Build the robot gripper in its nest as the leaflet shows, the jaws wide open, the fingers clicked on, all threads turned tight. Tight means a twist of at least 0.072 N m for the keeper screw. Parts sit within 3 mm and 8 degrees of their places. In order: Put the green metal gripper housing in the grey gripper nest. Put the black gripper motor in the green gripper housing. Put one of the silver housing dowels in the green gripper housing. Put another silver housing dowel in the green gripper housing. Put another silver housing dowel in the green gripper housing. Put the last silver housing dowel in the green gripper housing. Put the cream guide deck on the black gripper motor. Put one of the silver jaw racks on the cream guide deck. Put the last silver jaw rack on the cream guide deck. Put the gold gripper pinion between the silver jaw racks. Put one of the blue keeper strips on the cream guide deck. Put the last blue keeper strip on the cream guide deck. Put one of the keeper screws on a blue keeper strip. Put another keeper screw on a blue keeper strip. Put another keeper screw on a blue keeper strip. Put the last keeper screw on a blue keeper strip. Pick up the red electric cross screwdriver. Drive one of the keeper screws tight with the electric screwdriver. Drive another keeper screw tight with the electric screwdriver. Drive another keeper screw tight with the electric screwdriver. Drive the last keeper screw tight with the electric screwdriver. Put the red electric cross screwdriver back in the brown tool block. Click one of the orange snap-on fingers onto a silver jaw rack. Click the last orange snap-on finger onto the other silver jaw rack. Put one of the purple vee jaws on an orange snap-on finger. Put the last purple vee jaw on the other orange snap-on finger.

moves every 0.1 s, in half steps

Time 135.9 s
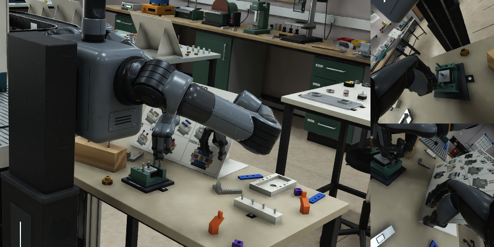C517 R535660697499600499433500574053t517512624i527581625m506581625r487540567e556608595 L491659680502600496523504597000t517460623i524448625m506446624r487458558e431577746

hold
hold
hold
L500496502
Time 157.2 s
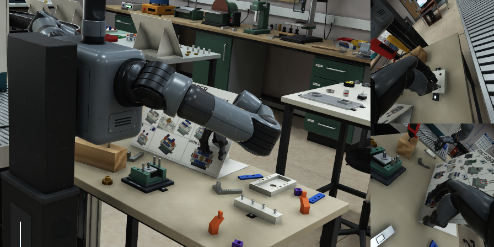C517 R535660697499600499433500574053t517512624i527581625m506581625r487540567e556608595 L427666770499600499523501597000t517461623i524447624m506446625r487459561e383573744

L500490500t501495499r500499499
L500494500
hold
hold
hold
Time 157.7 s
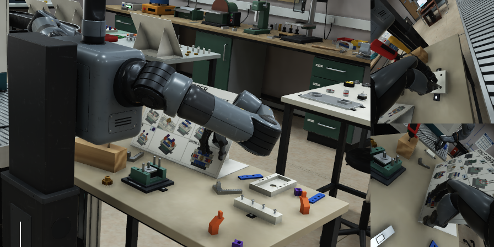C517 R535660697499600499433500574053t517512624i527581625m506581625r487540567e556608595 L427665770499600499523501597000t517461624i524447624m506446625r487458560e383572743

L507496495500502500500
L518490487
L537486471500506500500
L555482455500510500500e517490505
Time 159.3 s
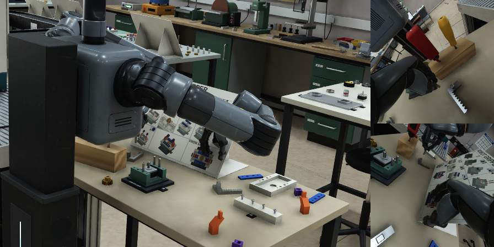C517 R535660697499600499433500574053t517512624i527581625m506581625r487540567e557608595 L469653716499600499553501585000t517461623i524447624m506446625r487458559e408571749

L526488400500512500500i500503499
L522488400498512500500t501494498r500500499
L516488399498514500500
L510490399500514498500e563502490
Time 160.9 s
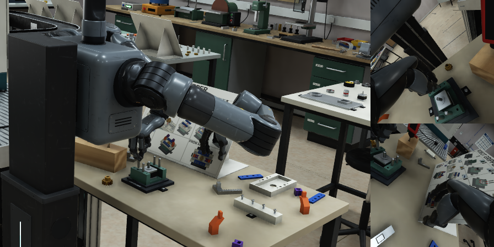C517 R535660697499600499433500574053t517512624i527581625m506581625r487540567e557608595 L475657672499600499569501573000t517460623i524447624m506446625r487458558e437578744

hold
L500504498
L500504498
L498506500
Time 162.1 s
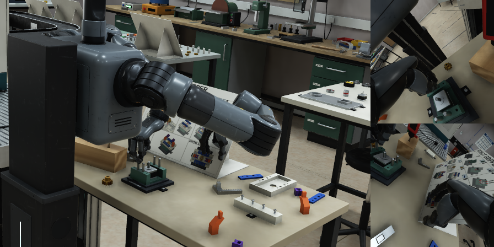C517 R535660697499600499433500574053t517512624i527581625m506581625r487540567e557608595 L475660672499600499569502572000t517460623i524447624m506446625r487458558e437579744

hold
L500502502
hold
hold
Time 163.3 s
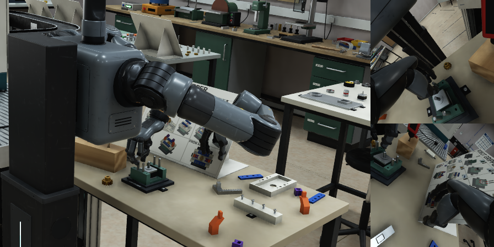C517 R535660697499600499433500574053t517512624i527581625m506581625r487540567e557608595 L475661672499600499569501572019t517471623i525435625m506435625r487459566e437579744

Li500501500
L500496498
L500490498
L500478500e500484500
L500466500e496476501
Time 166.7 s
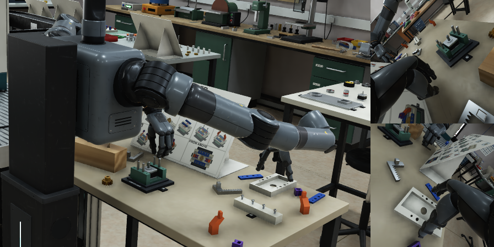C517 R587669686499600500427499568096t517487622i529606623m506607624r487540567e557608605 L488670715499600499434500575019t517471623i525436625m506436625r487459567e401574749

R500516502
R500528502
R500536500
R500530500
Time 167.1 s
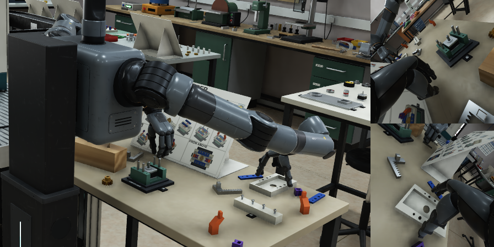C517 R587674687499600500427499568096t517487622i529606623m506607624r487540567e556610607 L488670715499600499434500575019t517471623i525436625m506436625r487459567e401574749

R500518500
R500508500
R500506500
hold
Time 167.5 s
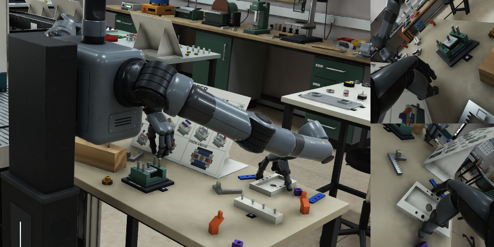C517 R587677687499600500427499568096t517487622i529606623m506607624r487540567e555611608 L488670715499600499434500575019t517471623i525436625m506436625r487459567e401574749

hold
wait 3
R500498498
hold
hold
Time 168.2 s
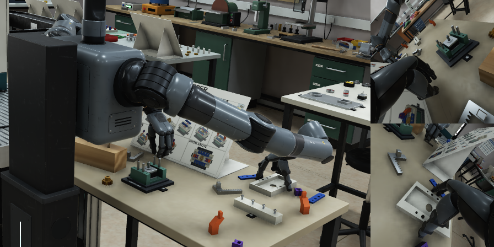C517 R587677687499600500427499568096t517487622i529606623m506607624r487540567e555611608 L488670715499600499434500575019t517471623i525436625m506436625r487459567e401574749

hold
Rt500505501i499491501m500495500
hold
Rt500505501m500495500
Rt500508501i500499500m500495500
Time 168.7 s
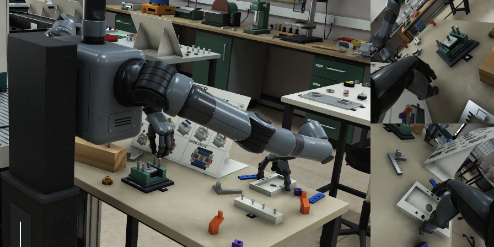C517 R587677687499600500427499568091t517492623i528598624m506602624r487540567e555611608 L488670715499600499434500575019t517471623i525436625m506436625r487459567e401574749

Rt500508501m500495500
Rm500495500
Rt500500501m500495500
Rt500504501i500497501m500498501
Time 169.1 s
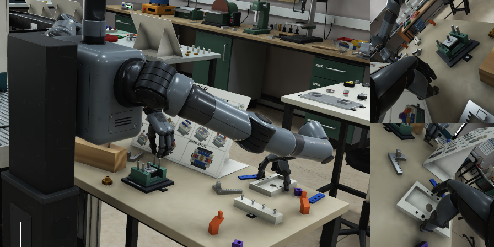C517 R587677687499600500427499568086t517496624i528598624m506598624r487540567e555611608 L488670715499600499434500575019t517471623i525436625m506436625r487459567e401574749

Rt500516501i499491501m500493500r500500498
Rt501527500i499487502m500489500r500500497
R500498500t501530499i499486501m500486499
R500492500r500500497
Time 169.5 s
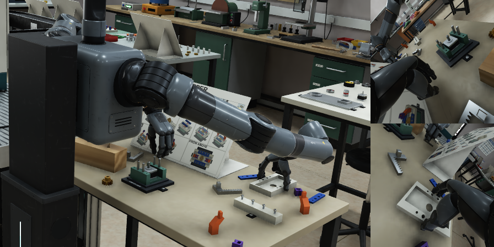C517 R587677686499600500427499568081t516500624i528597625m506597625r487540564e555611608 L489670715499600499434500575019t517471623i525436625m506436625r487459567e401574749

R500486500i499485502r500500497
R500480500t502527500
R498482500r500500497
R498488500
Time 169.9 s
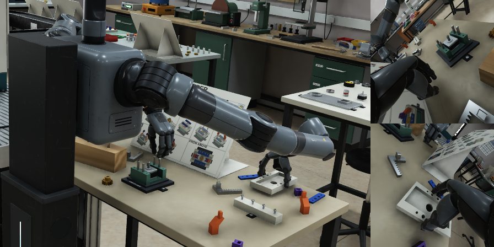C517 R587674686499600500427499568081t516499624i528597625m506597625r487540561e556610607 L489670715499600499434500575019t517471623i525436625m506436625r487459567e401574749

hold
Rt503528500i499486501r500501497
hold
R496490499500498500500
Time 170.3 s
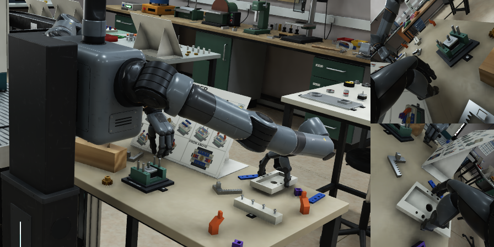C517 R587674686499600500427499568081t516499624i528596625m506597624r487541557e556610607 L489670715499600499434500575019t517471623i525436625m506436625r487459567e401574749

R493480495
R479468486500492500500r500501499
R458460471500480500500
R436456461500470500500
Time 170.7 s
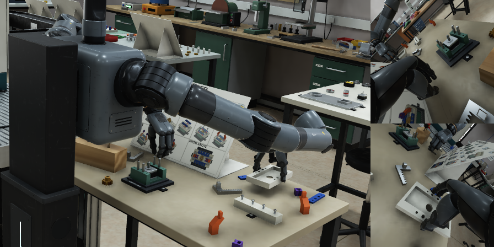C517 R581667682500600500420500560081t517499624i528596625m506597624r486542556e557608601 L489670715499600499434500575019t517471623i525436625m506436625r487459567e401574749

R420458454500464500500
R412462451500460502500
R406464454498458502500
R403468461498458502500
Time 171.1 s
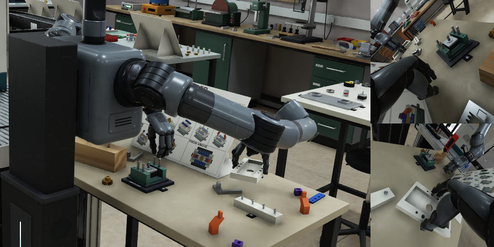C517 R565661673500600500408500538081t517499624i528596625m506597624r486542556e557604588 L489670715499600499434500575019t517471623i525436625m506436625r487459567e402574749

R400470465498456502500
R397472472498454502500
R396474476498454502500
R396474484498454502500
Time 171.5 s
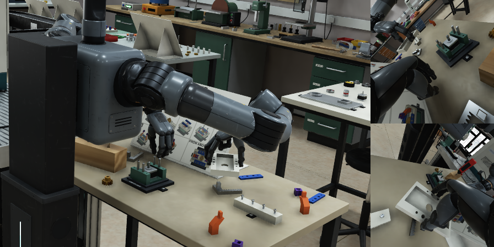C517 R543655667500600500400500506081t517499624i528596625m506597624r486542556e557602585 L488670715499600499434500575019t517471623i525436625m506436625r487459567e402574749

R393474491498454502500
R392476497498454502500
R393478503498456502500
R392480511498456502500
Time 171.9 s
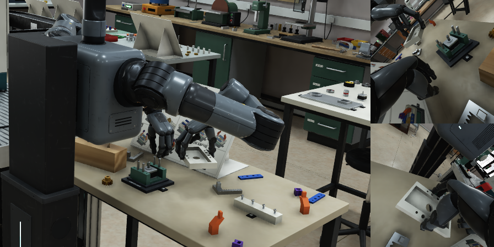C517 R518650666499600499405499469081t517499624i528596625m506597624r486542556e558604593 L488670715499600499434500575019t517471623i525436625m506436625r487459567e402574749

R393480517498456500500
R394484521498456500500
R395488527498456502500
R402496530498460502500
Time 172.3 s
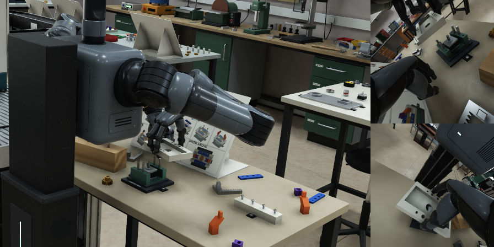C517 R495647671500600497421498439081t517499624i528596625m506597624r486542556e555609614 L488670715499600499434500575019t517471623i525436625m506436625r487459567e402574749

R410508533500466500500e467506599
R435520524500474500500e474496572
R468528512e486500533
R491528504502496502500
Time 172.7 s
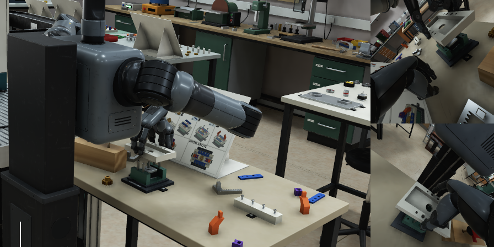C517 R484652676501600496431498428081t517499624i528596625m506597624r486542556e550609630 L488670715499600499434500575019t517471623i525436625m506436625r487459567e401574749

R502524498502500502500
R502514498 L502498498
hold
R498498500
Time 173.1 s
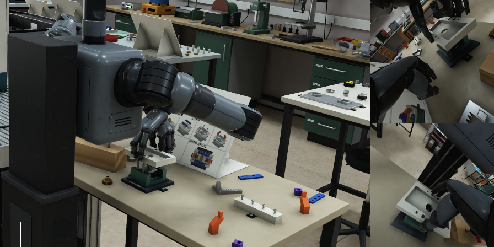C517 R484655675500600497431498428081t517499624i528596625m506597624r486542556e549611629 L489670715499600499434500575019t517471623i525436625m506436625r487459567e402574749

L498500500
hold
R500498500
R498502500500498502500
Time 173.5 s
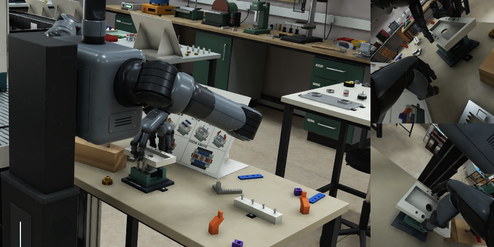C517 R484655675500600497431498428081t517499624i528596625m506597624r486542556e549611629 L489670715499600499434500575019t517471623i525436625m506436625r487459567e401574749

R498504500502498502500
R500504500
R500502500
R500502498
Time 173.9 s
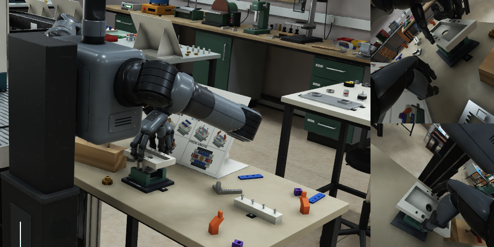C517 R484657675499600498431498427081t517499624i528596625m506597624r486542556e549611629 L488670715499600499434500575019t517471623i525436625m506436625r487459567e401574749

R500502498
R500502500
R500502500
hold
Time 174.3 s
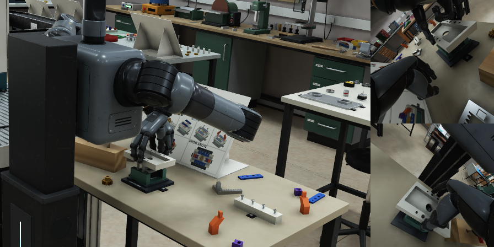C517 R484658675499600498431498427081t517499624i528596625m506597624r486542556e549612628 L488670715499600499434500575019t517471623i525436625m506436625r487459567e401574749

hold
hold
R500504500
R500508500
R500512498
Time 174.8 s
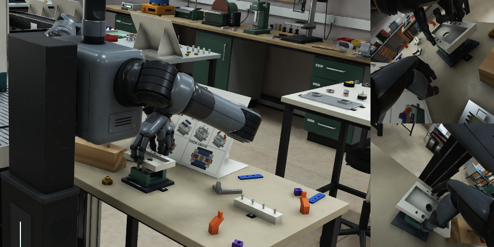C517 R484659675499600498431498427081t517499624i528596625m506597624r486542556e549612628 L488670715499600499434500575019t517471623i525436625m506436625r487459567e401574749

R500512498
R500512500
R498510500
R498510500
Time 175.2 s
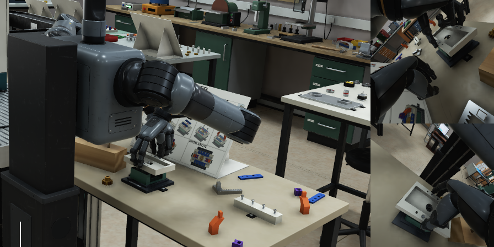C517 R484662675499600498432498427081t517499624i528596625m506597624r486542556e548613628 L488670715499600499434500575019t517471623i525436625m506436625r487459567e401574749

R500510500
R500506498
R500502498
R500502500
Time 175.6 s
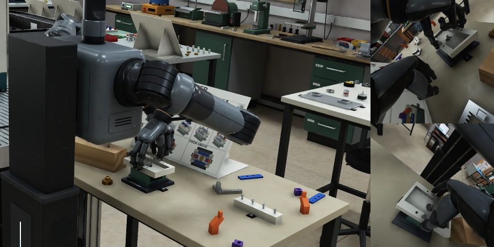C517 R484664675499600498431498427081t517499624i528596625m506597624r486542556e548614628 L488670715499600499434500575019t517471623i525436625m506436625r487459567e401574749

R500502500
hold
hold
R500502500t501514501i500493501m500493500
Rt500501500i500500501m500500501
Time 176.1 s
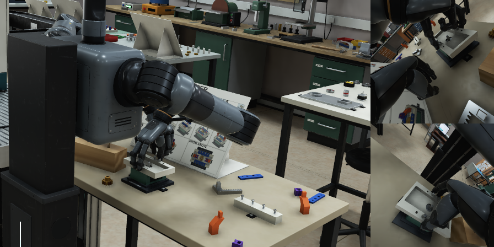C517 R484664675499600498431498427082t517499624i528597625m506597624r486542556e548614628 L488670715499600499434500575019t517471623i525436625m506436625r487459567e401574749

Rt500499500i500501500m500501500
Rt500499500i500501500m500502500
Rt500498501i500501500m500502500
Rt500498501i500502500m500503500
Rt500493499i501506499m500506500r500499504
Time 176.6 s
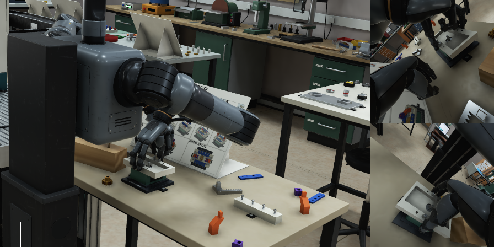C517 R484664675499600498431498427089t516495624i528600625m506600625r486542556e548614628 L488670715499600499434500575019t517471623i525436625m506436625r487459567e401574749

Rr500498506
Rr500498508
hold
Rr500500504
